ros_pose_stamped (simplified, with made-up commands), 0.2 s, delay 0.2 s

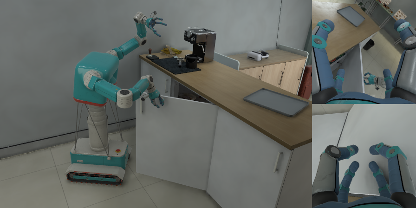R 521 -173 761, 43 11 -90, 27 93 24, 30, tips 0 -22 123, 22 0 123, 0 22 123, -22 0 123. L 488 164 1247, 84 -48 -24, 10 -31 95, 120, tips 0 67 123, 66 0 123, 0 -66 123, -67 0 123. Base. Camera 620 -1953 1618, -6 90 -43, 100 8 3
right_pose: {position: {x: 0.5212, y: -0.1730, z: 0.7609}, orientation: {x: 0.160, y: 0.961, z: 0.092, w: 0.206}}
right_gripper: {position: 0.0304}
right_thumb: {thumb_x: 0.0000, thumb_y: -0.0221, thumb_z: 0.1235}
right_index: {index_x: 0.0215, index_y: 0.0000, index_z: 0.1229}
right_middle: {middle_x: 0.0000, middle_y: 0.0216, middle_z: 0.1228}
right_ring: {ring_x: -0.0219, ring_y: 0.0000, ring_z: 0.1230}
left_pose: {position: {x: 0.4882, y: 0.1643, z: 1.2470}, orientation: {x: 0.722, y: 0.318, z: 0.366, w: 0.494}}
left_gripper: {position: 0.1197}
left_thumb: {thumb_x: 0.0000, thumb_y: 0.0667, thumb_z: 0.1232}
left_index: {index_x: 0.0663, index_y: 0.0000, index_z: 0.1234}
left_middle: {middle_x: 0.0000, middle_y: -0.0664, middle_z: 0.1231}
left_ring: {ring_x: -0.0667, ring_y: 0.0000, ring_z: 0.1233}
base: {forward: 0.0000, left: 0.0000, turn_left: 0.000}

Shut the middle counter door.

right_pose: {position: {x: 0.5260, y: -0.0886, z: 0.7567}, orientation: {x: 0.132, y: 0.943, z: 0.158, w: 0.262}}
right_gripper: {position: 0.0312}
right_thumb: {thumb_x: 0.0000, thumb_y: -0.0220, thumb_z: 0.1235}
right_index: {index_x: 0.0226, index_y: 0.0000, index_z: 0.1232}
right_middle: {middle_x: 0.0000, middle_y: 0.0221, middle_z: 0.1230}
right_ring: {ring_x: -0.0216, ring_y: 0.0000, ring_z: 0.1229}
left_pose: {position: {x: 0.4883, y: 0.1643, z: 1.2471}, orientation: {x: 0.722, y: 0.318, z: 0.366, w: 0.494}}
left_gripper: {position: 0.1199}
left_index: {index_x: 0.0666, index_y: 0.0000, index_z: 0.1233}
left_middle: {middle_x: 0.0000, middle_y: -0.0667, middle_z: 0.1230}
left_ring: {ring_x: -0.0663, ring_y: 0.0000, ring_z: 0.1232}
base: {forward: -0.0003, left: 0.0000, turn_left: 0.000}
